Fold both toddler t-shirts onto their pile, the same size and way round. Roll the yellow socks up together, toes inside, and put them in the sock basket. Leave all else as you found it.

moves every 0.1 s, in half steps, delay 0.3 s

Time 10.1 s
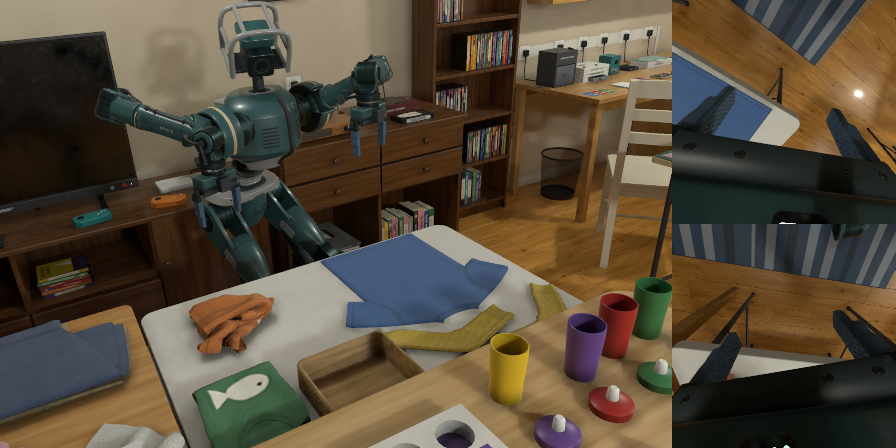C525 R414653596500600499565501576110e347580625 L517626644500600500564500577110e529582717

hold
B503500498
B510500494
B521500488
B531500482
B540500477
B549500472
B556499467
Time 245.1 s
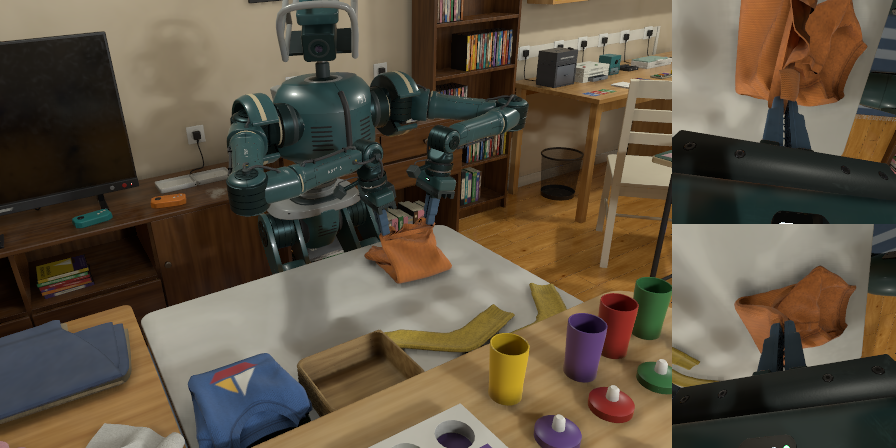C525 R521658570518598507464500593004e449607524 L549659582482598493464500593004e616603635

R492536521 L492538521
R494536518 L494536518
R495534514 L498534513
R497532510 L499534512
R499530509 L499532509
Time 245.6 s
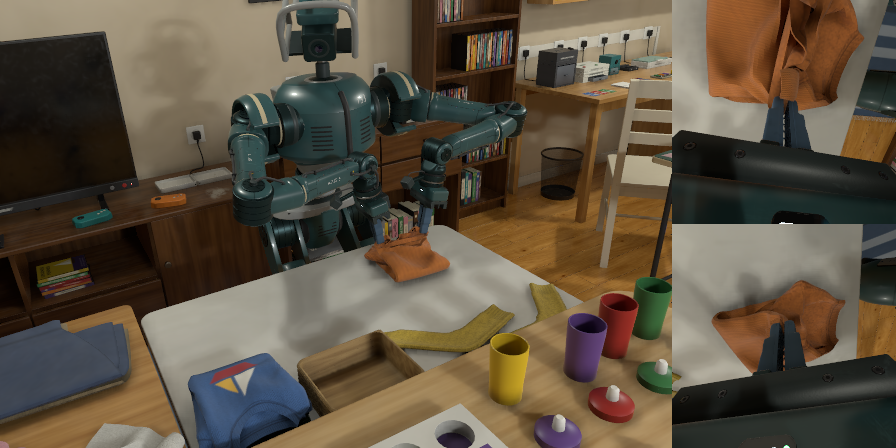C525 R519667575518598507464500593004e450614525 L547668588482598494464499593004e616608639

R500530507 L500528507
R499526504 L499526504e499506502
R498522503 L500522503e500502500
R499512502 L502512501498500499500
L502504501
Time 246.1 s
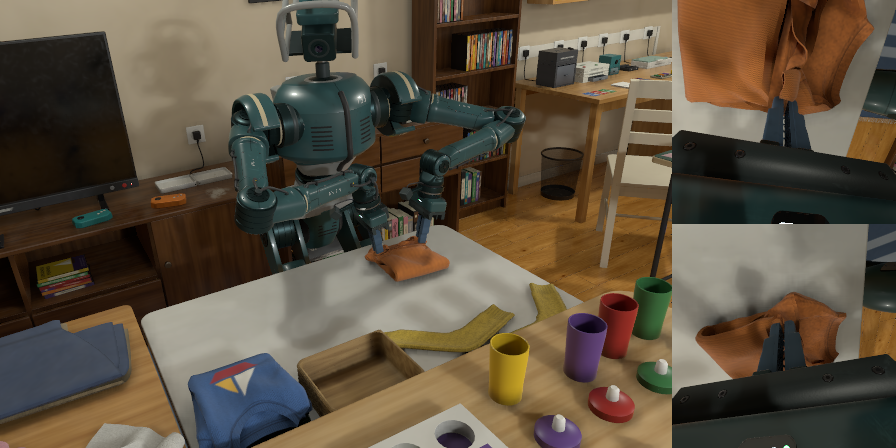C525 R519676578518598507463500593004e451619527 L547676590482598494464499593004e615611640

hold
hold
R499502504 L498500503
R496504509500502500510 L496502509502500501510
hold
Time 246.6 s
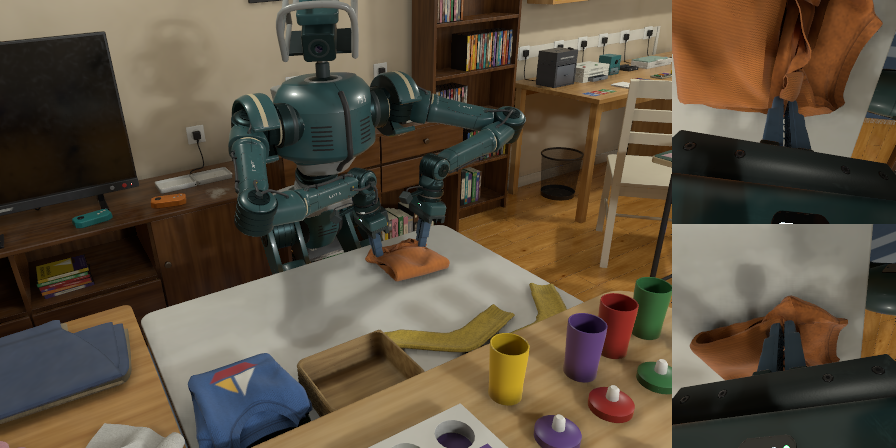C525 R519677578518598507464500593004e451620527 L547678591483598493464500593004e615611640

hold
R500500500
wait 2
R499500504502498501500 L499500504
R497500508 L497500508504500501500
R495500511503498502500 L496500512506500502500
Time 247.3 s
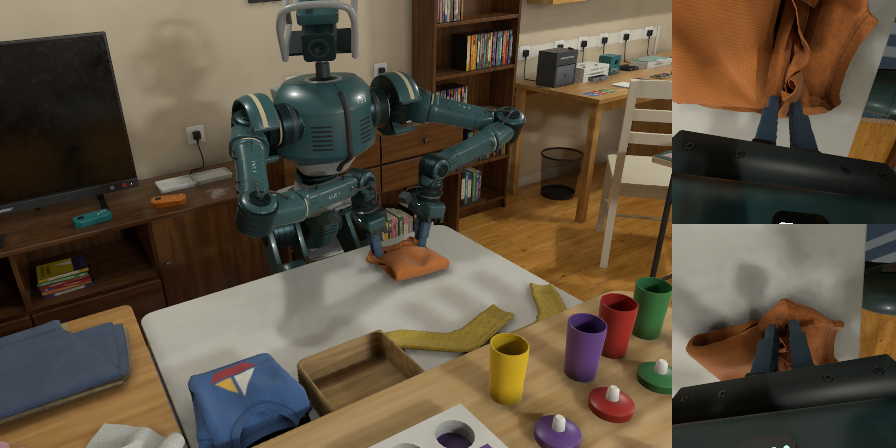C525 R518678579518598507464500593014e451620527 L547678592482598494464499593014e615612641

R495498514506498502500 L493498513506502502500
R494498515508498503500e501496498 L494498515506502502500
R493498517509498504500 L493498517508502503500
R493498520509498504500 L492498521509502504500
R492496521512496504500 L492498521511502505500
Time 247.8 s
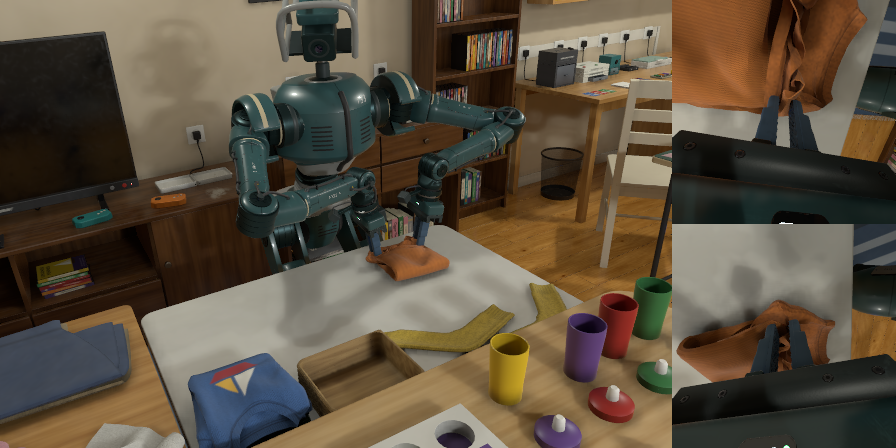C525 R517677583515598512462494593014e451620527 L545677595480598499465494593014e615612641

R492494521512496504500 L492494521511502505500
R491492519511498505500 L491490519512502504500
R494484515509498504500 L494482515510502503500
R496476509508498503500 L496476509509502504500
R501466498 L501466498
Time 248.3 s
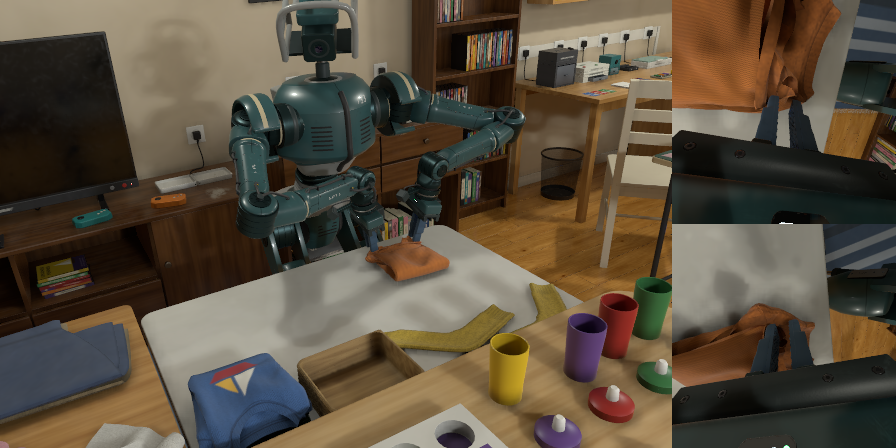C525 R515676588511597523461483590014e451621528 L543676601477597509467483593014e615611641

R505462486500500500505 L505460486500500500505
R510466475 L509466477
R516474465499502502500 L513474465498500499500
R522484449498500503500 L523484448500500497500
R528490434498500503506 L531490434501500496507
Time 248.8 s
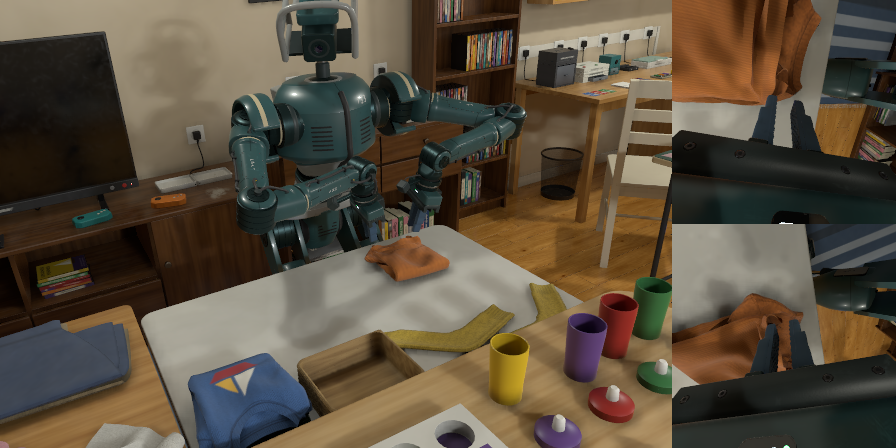C525 R516667586510596525460481590019e451617526 L544667599476596512468481593019e616608639

R531494426 L533492427e491486461
R531496426499500502500 L532494429502500497500
R527500438 L529500440
R522504449499500502500 L525504449
R519508457 L521508458
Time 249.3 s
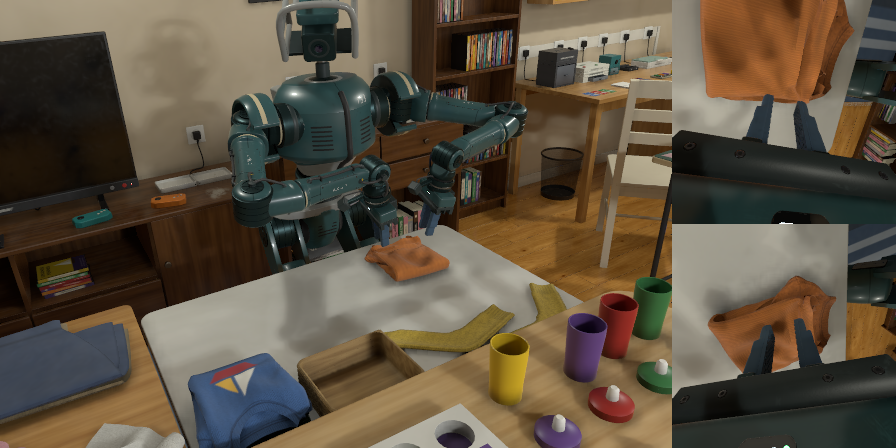C525 R523665567508597524461481590025e450613525 L552664580479597513467481592026e614605631

R517512460 L517512463
R514516468 L516516467
R512516474498500499505 L514516471498500499504
R509514477 L511516478
R507512480 L509514484
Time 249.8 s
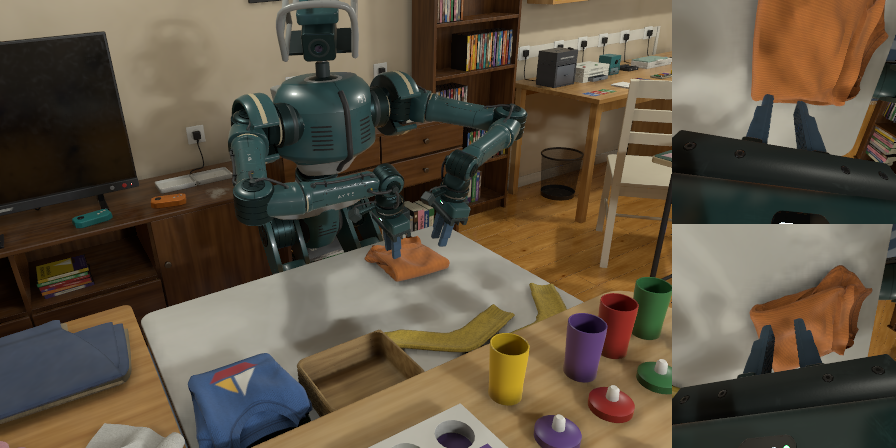C525 R528667557507597523461481590025e451613525 L557667569479597513467481592026e612606625

R504508488 L507508490
L502502497
hold
hold
hold
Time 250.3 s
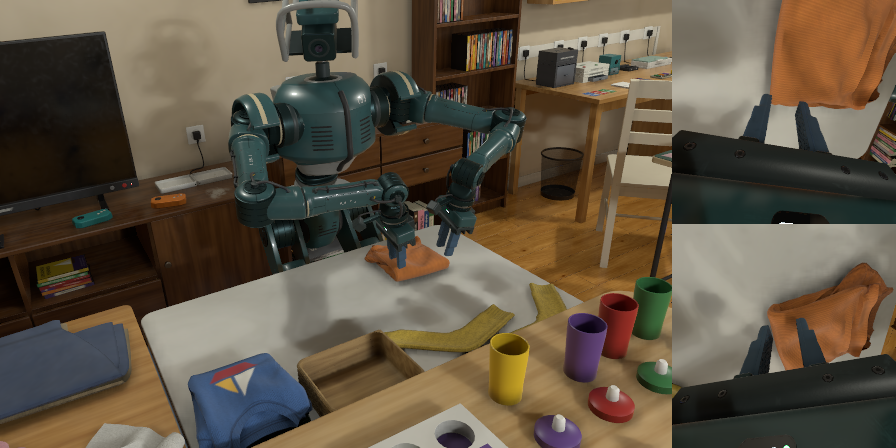C525 R529670553507597523461482590030e452614525 L559670566479597512467481593030e611607623

R500500500
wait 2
R503512500 L501512498
R506524499 L500524497
R506534499502502501500e505510504 L500534497
R506538499502502501497 L501538496500500500497
R506536499 L500536497500500500497
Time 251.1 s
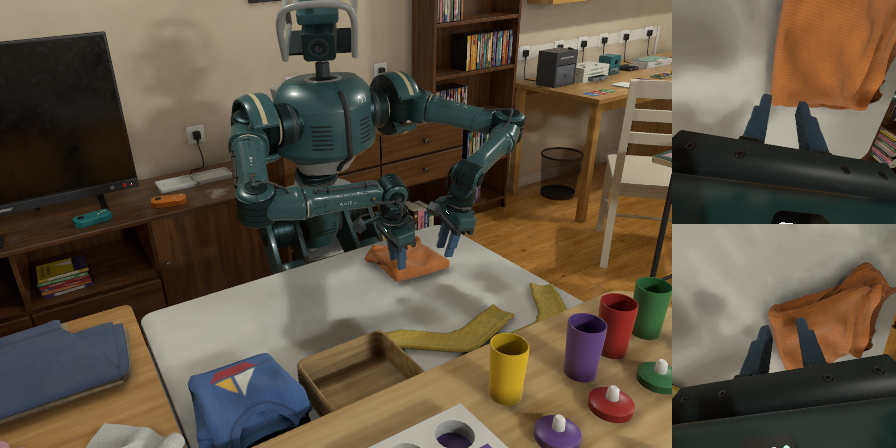C525 R530673553507597523461482590030e452615526 L559673566479597512467481593030e610608623

R506530499 L500528497
R503518500 L501516498
L500506500
hold
hold
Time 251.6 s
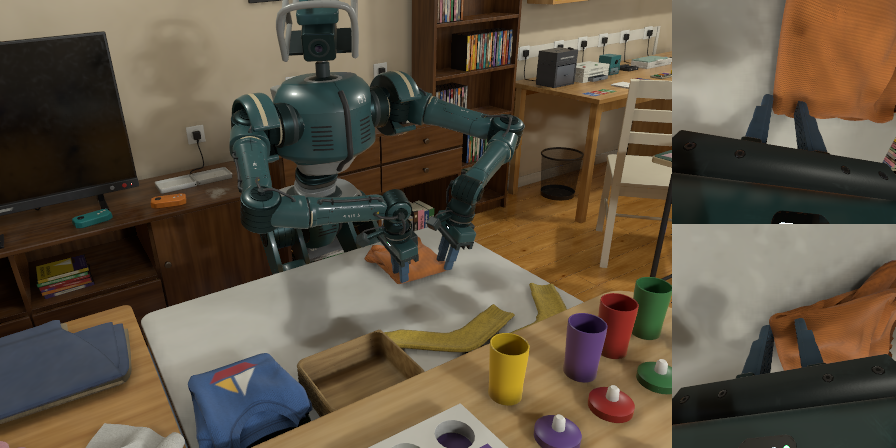C525 R531680553507597523462481590027e454618527 L559680565479597512467481593027e609612622

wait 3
R500502500 L500504500
R500504500 L500506500
R502506501 L499506502
R500506503 L499504502
R499506502 L499506502
L498506499
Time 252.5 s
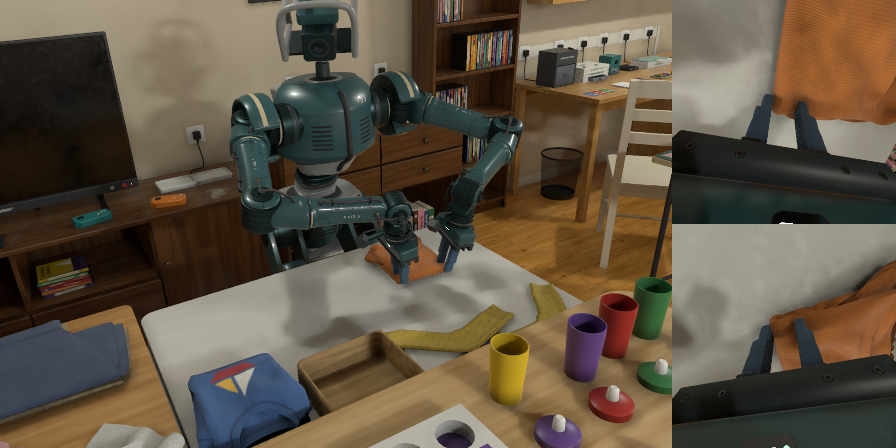C525 R531681553507597523462481590027e454618527 L559681566479597512467481593027e609612622

R500504500 L498506499
hold
L499504502
R500502500
hold
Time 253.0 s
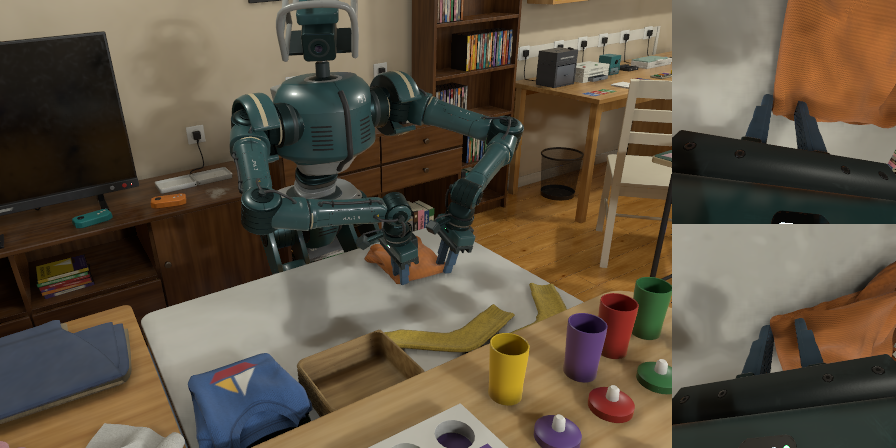C525 R531682553507597523462481590027e454619527 L558682566479597512467481592027e609613622

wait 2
R500504500500500500496 L500502500502500501496
R501504498 L501504498
R502504497500500500492 L501506496500500500490
R504506495 L502506494
R502506494500500500495 L502506494500500500496
R502506494 L502506494
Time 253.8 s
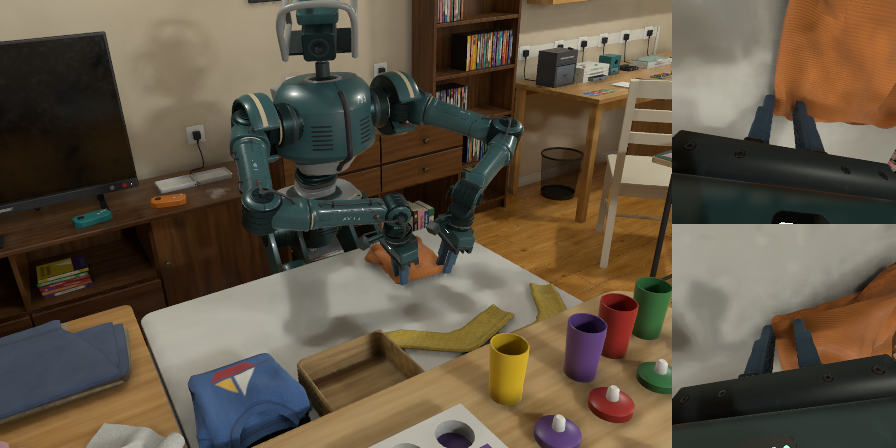C525 R531682553507597523462481590019e454619528 L558682565478597513467481592018e609613621

R503506492500500500492 L503508492498498499492
R505508489500500500493 L505508489498498499492
R504508491 L504508491500500500495
R502508494500500500495 L504508495501500498495
R500508497500500500495 L502508497500500497495
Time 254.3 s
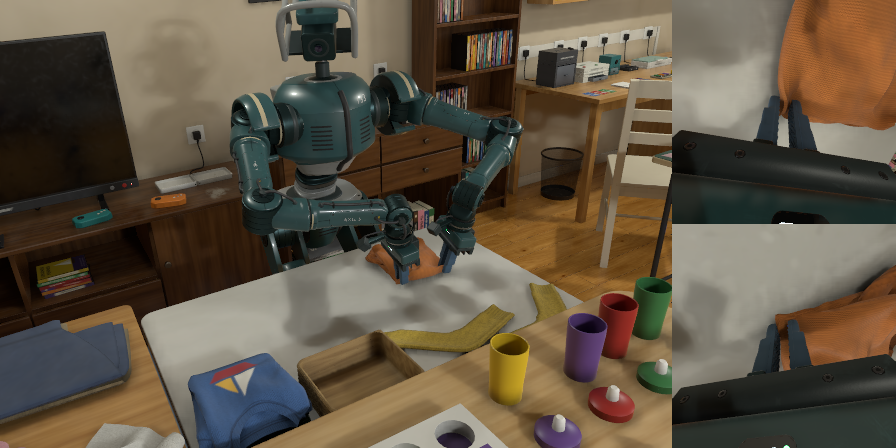C525 R532682552507597524461481590009e454619528 L559682564478597512467481592010e608613621

R500508497
hold
hold
hold
hold
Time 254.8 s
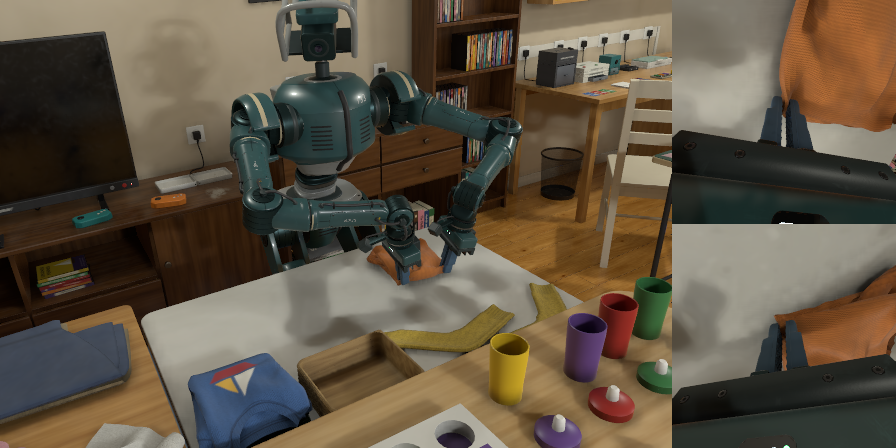C525 R532682551508597524461480590007e454619528 L559682563478597513467481592007e608613620

hold
R498504499497502500500 L503504500498498499500
R498498499496502499500 L503500500497498498500
R500492500494502498500 L502494501494498498500
R500488500494502498500 L500488503494498498500
R499482502495502496500 L500480503494498498500
R499476504495502496500 L499476502494498498500
R498470506492504497500 L498472503494498498500
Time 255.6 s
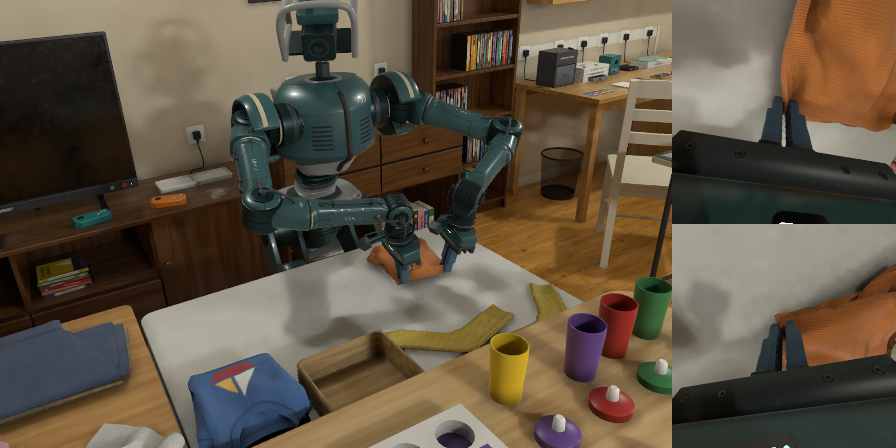C525 R532680551509597521462483591006e454618527 L559681563479597510466483592006e609612622

R498468506492504497500 L498468506492498497500
R496462509491502496500 L497460510488498496500
R495454514486500495500 L495454511486500495500
R494448515485498494500 L494448515486500495500
R494444515485500494500 L493444517485500494500
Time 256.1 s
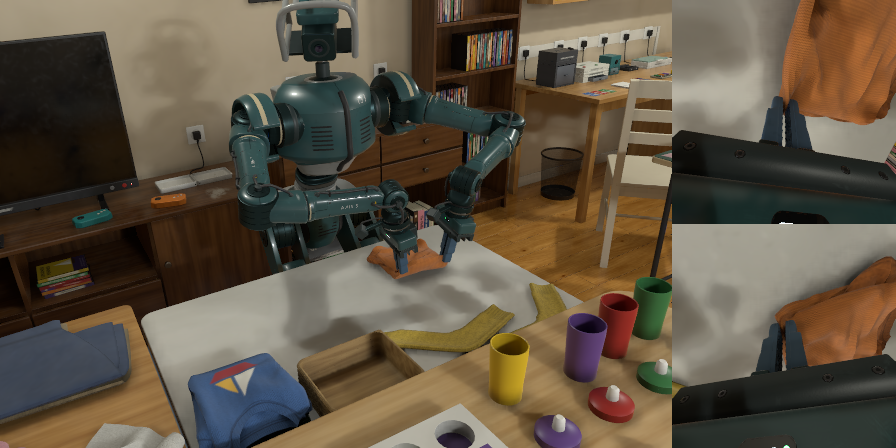C525 R531672553513598514465492593006e452614526 L559672565481598501464492593006e612609626

R494442515485500494500 L492442514485500494500
R494440515483498493500e506458495 L493438513483500493500
R495440511482498494500 L493438513483498493500
R497438508480498493500 L493438513483496493500
R498438506481496491500 L493438510481498491500
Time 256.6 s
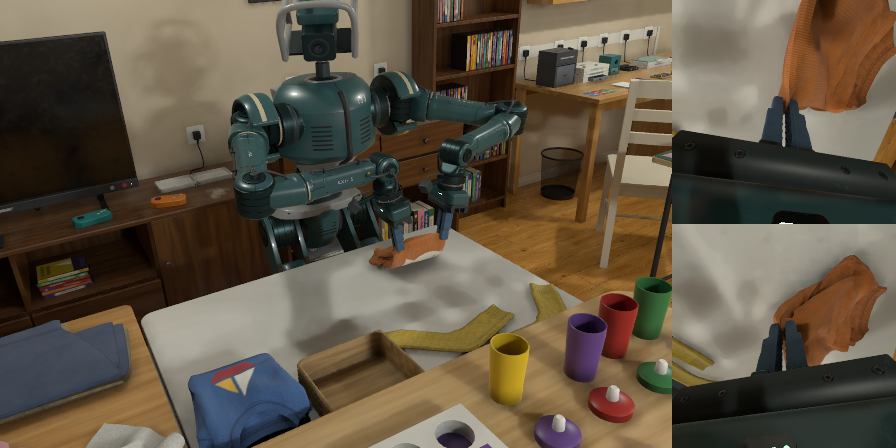C525 R530657557519598499464508593006e452605524 L557657569487598487464508593006e615602632

R496438505481496491500 L494436508480498493500
R498438503482496494500 L495438506480496493500
R499440502482496494500e510476500 L498442503483494493500e501468506
R497444493483494493500e494460501 L496442495484494491500e499464492
R495446484486492492500 L491444489486492492500
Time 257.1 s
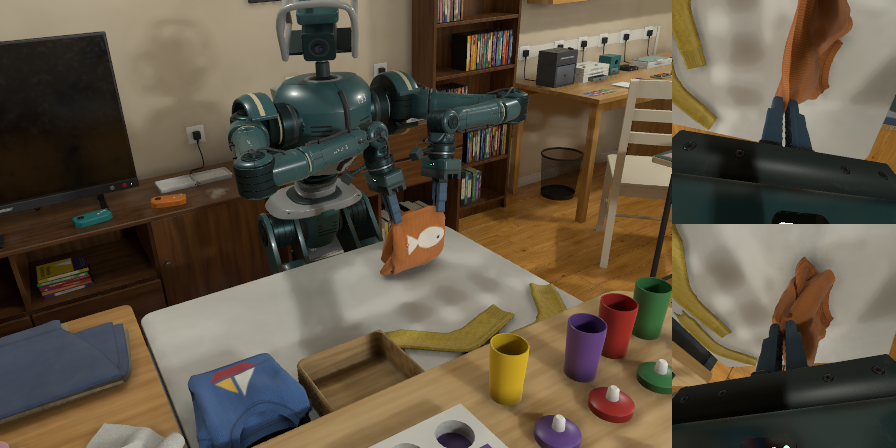C525 R529641558525595484463525589006e455594524 L555641571494595471462525589006e616595636

R492446474486490492500 L487446483486492492500
R492448470486490492500 L485450479485492494500
R490454466485492494500 L483454475485492494500
R490458466486492495500 L483458473487492493500
R490464463489490495500 L484464471490490493500
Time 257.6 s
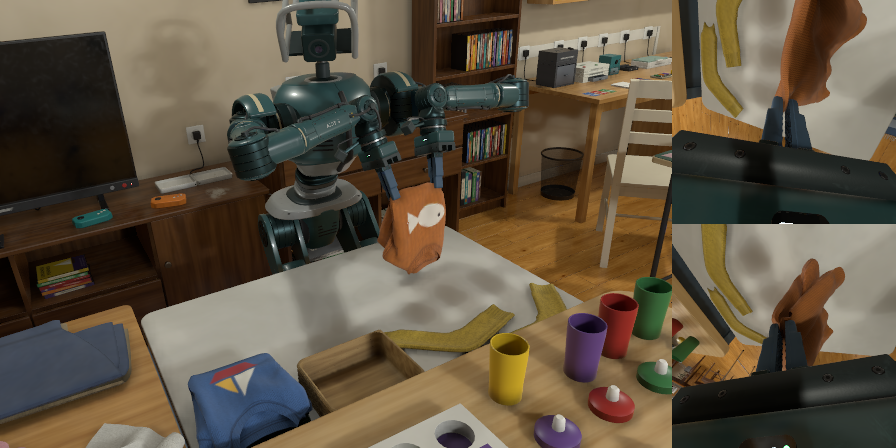C525 R528626555533590472459540582006e450585523 L553626569503590457459540582005e614587631

R489468460490490493500 L484468468489488495500
R489472457492490494500 L483470465491490496500
R490474456492490494500 L484474464494490495500
R490476453494490495500 L484476461494490495500
R488480452494492495500 L482480460494492495500
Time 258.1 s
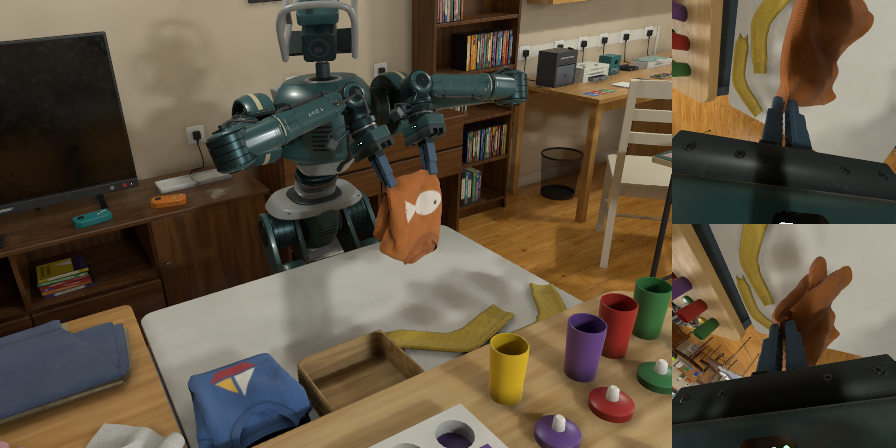C525 R525616545541585466455551573006e439583523 L549616561512585448454551573005e609580620

R490482456494492495500 L484482461494494495500
R491484459494494495500 L486484465492494497500
R491488464495494496500 L488488469494494498500
R492490470497496498500 L487492473497494498500
R496494482 L492494484497496498500
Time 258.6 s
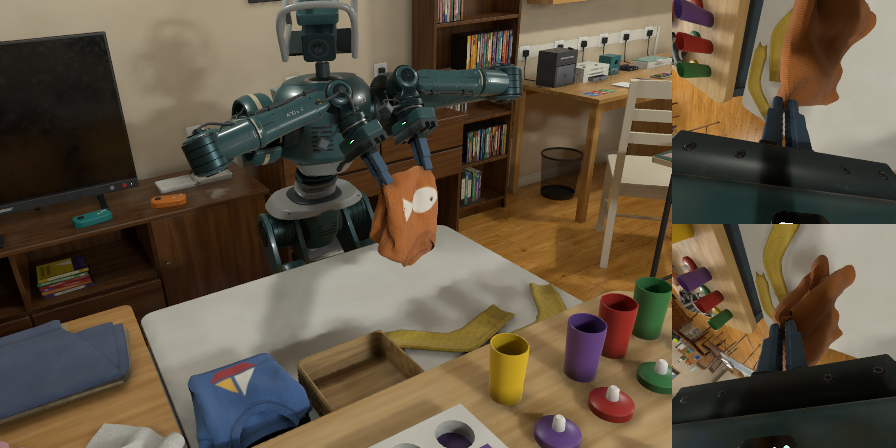C525 R521609531548581465451558565006e428584524 L544610550520581445451557566005e601576610

hold
hold
hold
R500500500500498500500
hold
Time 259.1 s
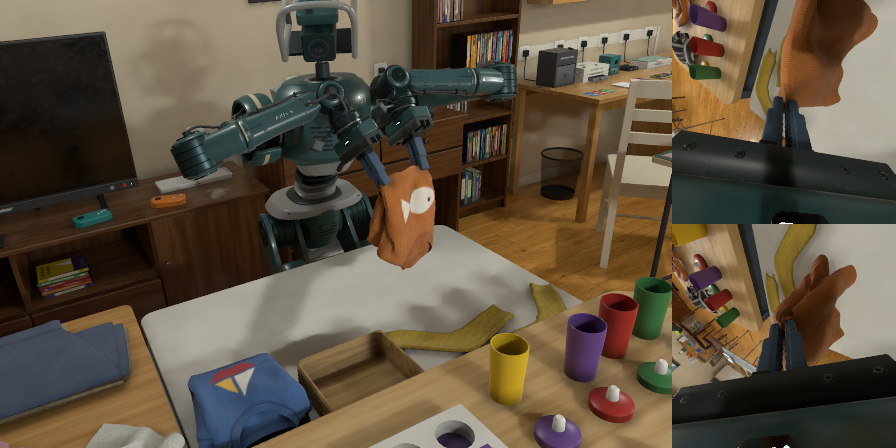C525 R520608527549580464450559564006e425585524 L542608546523579443450559563005e598574606

hold
hold
hold
hold
hold
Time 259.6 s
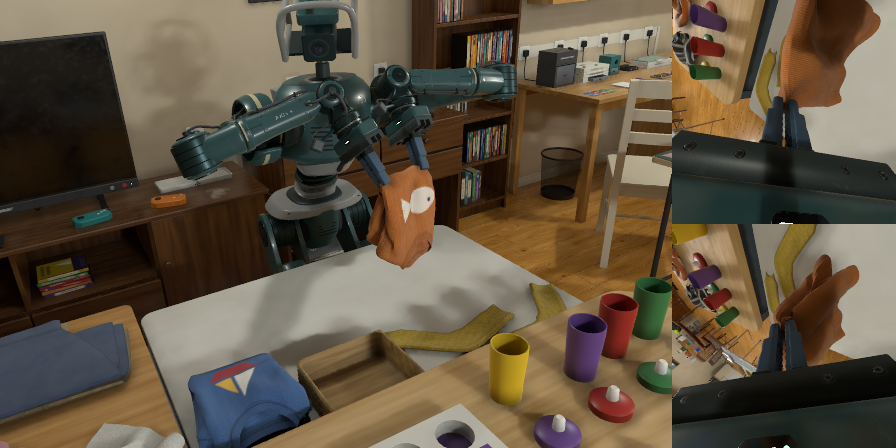C525 R520608527549580465450559563006e425585524 L542608546523579444450559563005e599574607

hold
B500499500
B500496499
B500491497
L498500499 B501487496
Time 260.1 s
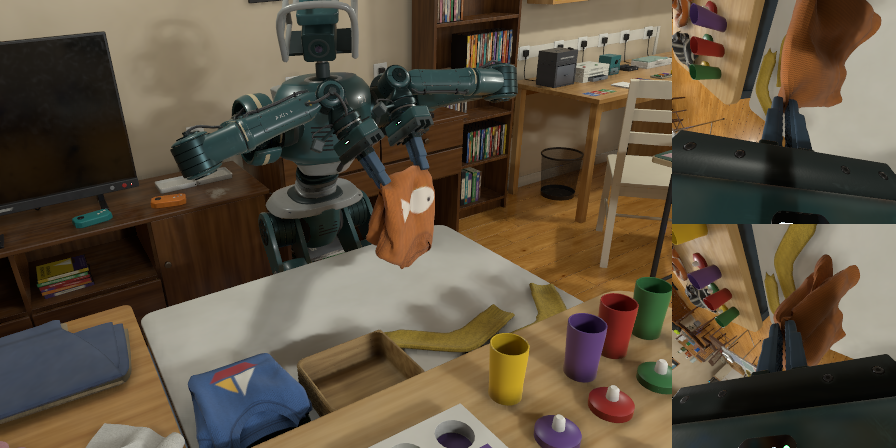C525 R520608527549580465450559563006e425585524 L542608546523579444450559563005e598574606

B501484495
B501480494
B501477493
L498500499 B502474492
B502471491
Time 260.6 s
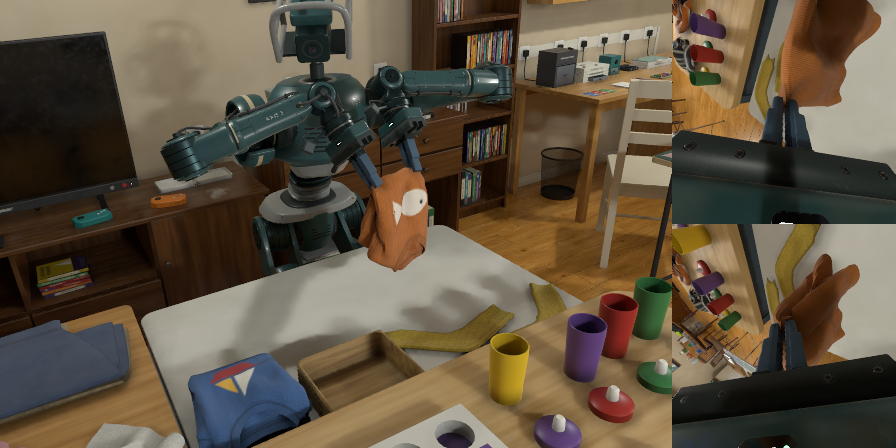C525 R514608523549580464451559564006e417585521 L536608542522579443451559564005e592574601

B502468490
B502466489
B502465489
B502463489
B502462488
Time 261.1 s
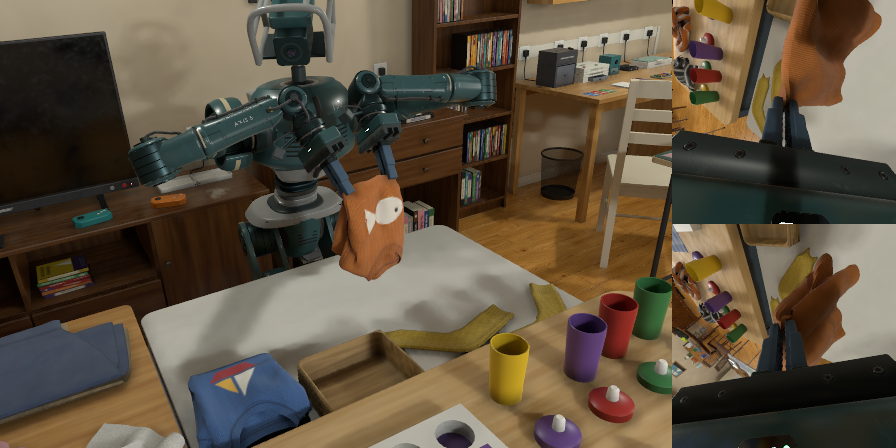C525 R497608515548580463453559566006e399585515 L520609533520579443453559565005e577574589

B502461488
B502461488
B502461488
B502462488
B502463488
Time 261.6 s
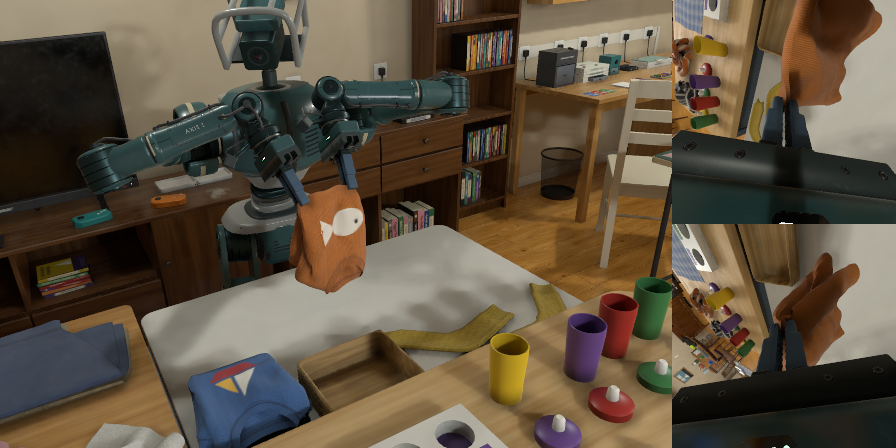C525 R474608504546580461456559568006e376585509 L497609521518579442456559567005e557574574

B502465489
B502467490
B501468490
B501470491
B501473492
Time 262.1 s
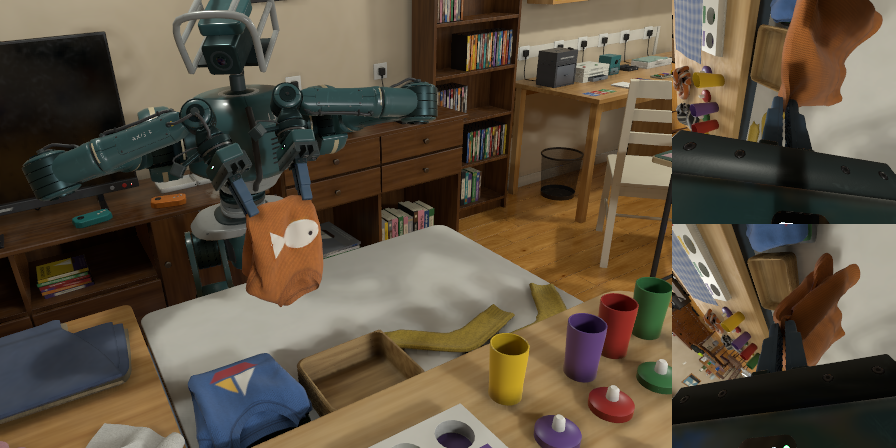C525 R448608493544580458459559570006e353585503 L473609509515579441459559569005e537574561

B502477493
B502480493
B501483494
B500487496
B500491497
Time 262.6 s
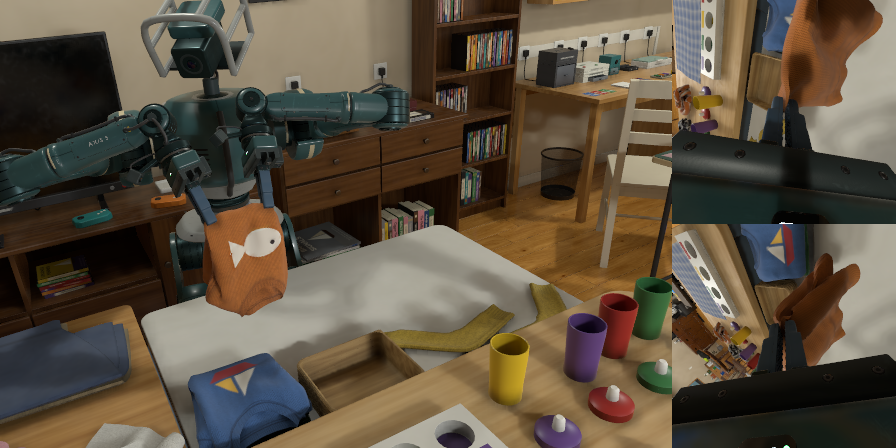C525 R432608487543580457461559571006e337585500 L457609502513579440461559570005e523574552

B501494498
hold
hold
hold
hold
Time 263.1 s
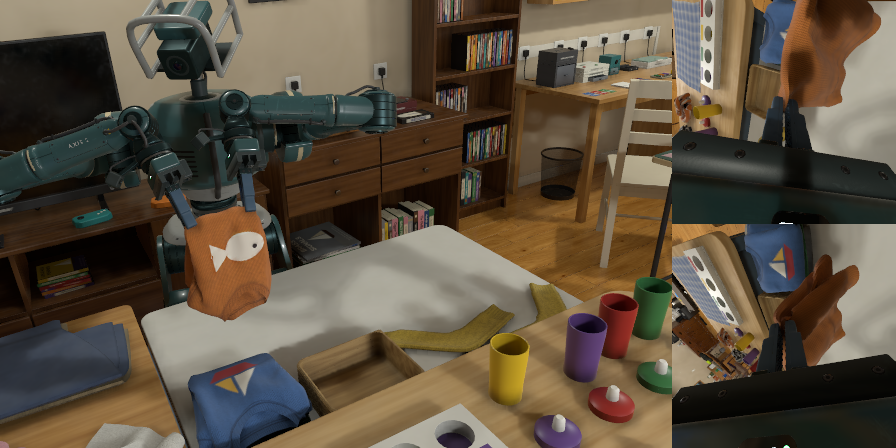C525 R427608485542580457462559571006e332585499 L452609500513579440462559571005e518574549

hold
hold
R500500500
hold
hold
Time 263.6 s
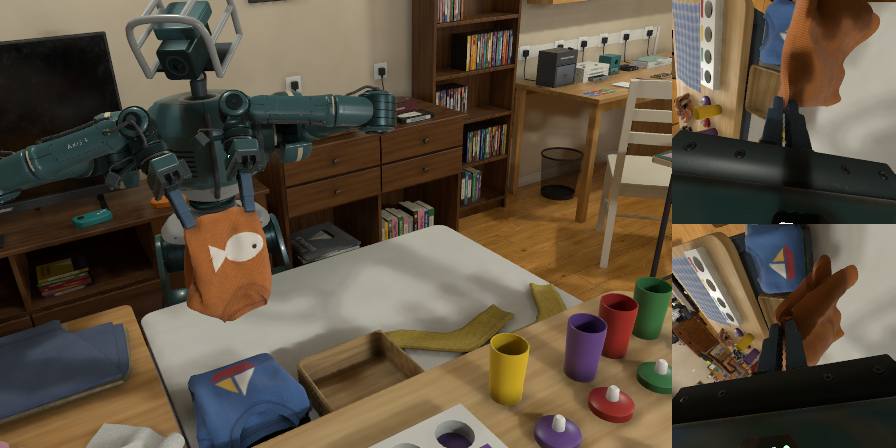C525 R427608485542580457462559571006e332585499 L452609500513579440462559571005e518574549

hold
hold
hold
hold
hold
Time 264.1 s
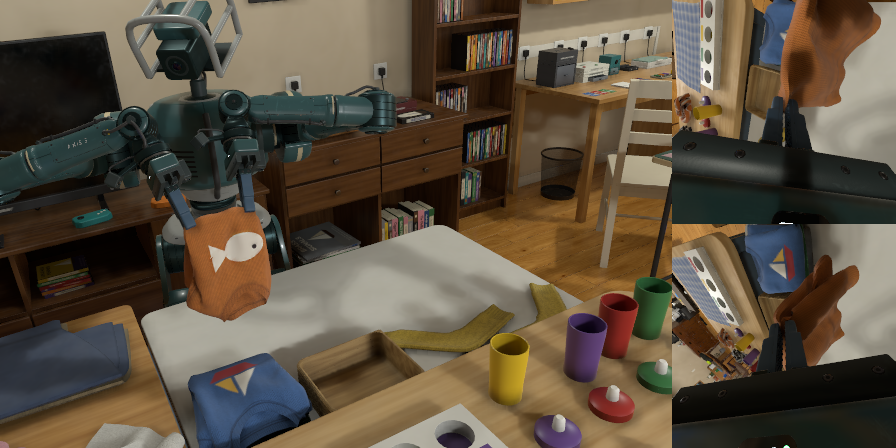C525 R427608485542580457462559571006e332585499 L452609500513579440462559571005e518574549

hold
hold
hold
hold
hold
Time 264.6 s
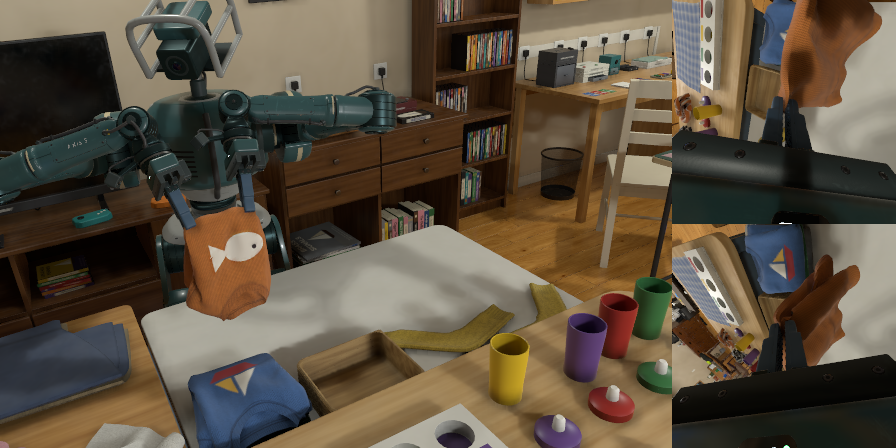C525 R427608485542580457462559571006e332585499 L452609500513579440462559571005e518574549

hold
hold
hold
R501498488498500499500 L501498488498500499500
R503494475 L503494475
R506492465497500498500 L505492466497500498500
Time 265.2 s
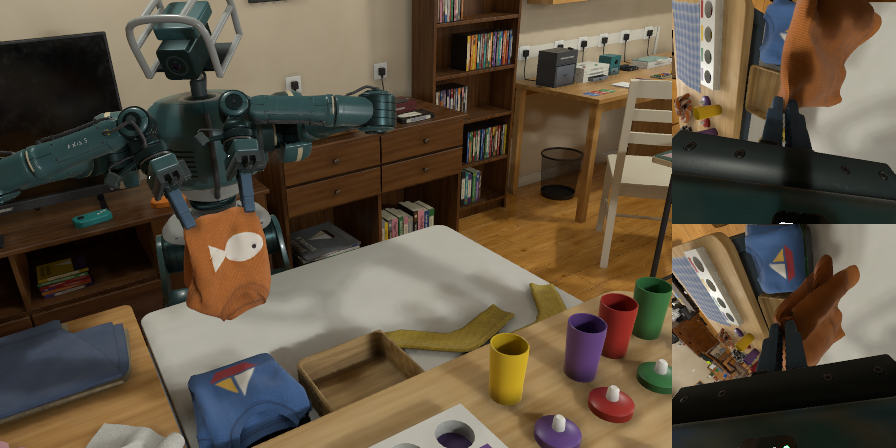C525 R427608485542580457462559571006e332585499 L452609500513579440462559571005e518574549

R507492460495500496500 L507490460494500498500
R506492455495500496500 L508490454494500498500
R508492449495500496500 L509492450495500496500
R512492442492500497500 L510492445495500496500
R515492439492500497500 L511492441494500498490
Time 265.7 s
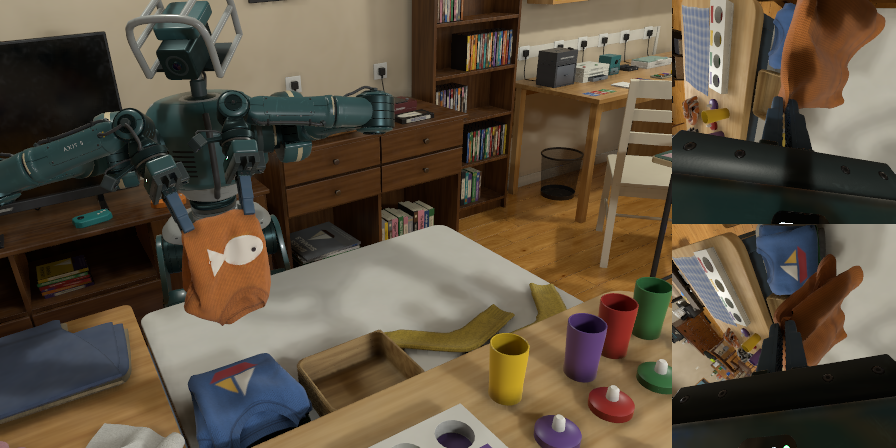C525 R428606474544577454463562569006e332586499 L454606489514577438463563569005e516575548

R515494435494500495500 L515494435492500497500
R518498431492500494500 L519496432491500496500
R520500425489500495500 L521498426489502495500
R523500420487500493500e519502494 L522500422487502493500
R526502417487500493500e529506491 L526502417487500493500
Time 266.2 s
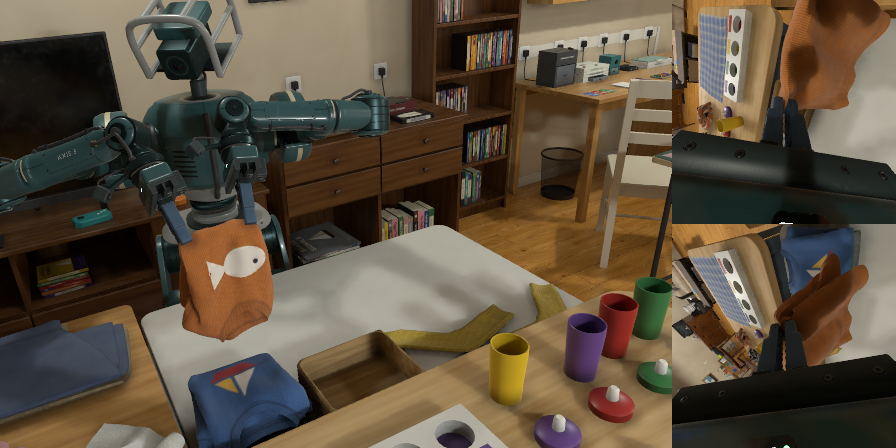C525 R432605459546573450465567566006e336588498 L457605474517573434465567565005e513576546

R528502414486500492500e531514491 L528502414487500493500
R529504415487500491500e537512490 L529502415487500493500
R530504418486500492500 L530506418487500493500
R530502425487500493500 L528504424485500494500
R529506432487500493500 L528506431485500494500
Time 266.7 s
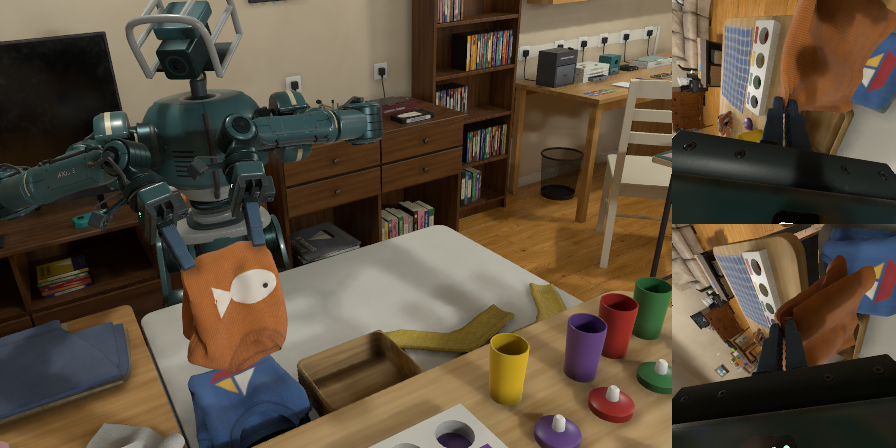C525 R438606436551565443469575558006e344591495 L464606451520565427469575558005e508579541

R527506438487500493500 L526506440487502493500
R524510446489500492500 L526508447489500495500
R524512453490500493500 L522514452491500496500
R523514458489500495500 L521518458491500496500
R521516461491500496500 L518518461489500495500
